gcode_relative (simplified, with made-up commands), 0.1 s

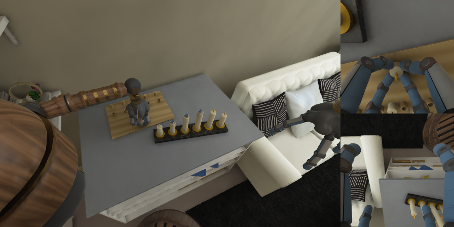R 584 -339 279, 1 -1 -100, 0 100 -1, 195, tips 0 -110 179, 109 0 179, 0 109 179, -109 0 179. L 576 415 33, 0 0 -100, -97 22 0, 26, tips 0 22 178, 24 1 178, 0 -24 178, -21 0 178. Base. Head 22 50. Camera 108 29 806, 59 24 -77, 37 -93 0

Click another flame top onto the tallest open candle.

T2 G91 G1 X0.3 Y-1.2 Z11.7 A0.0 B0.0 C0.0 S11.2
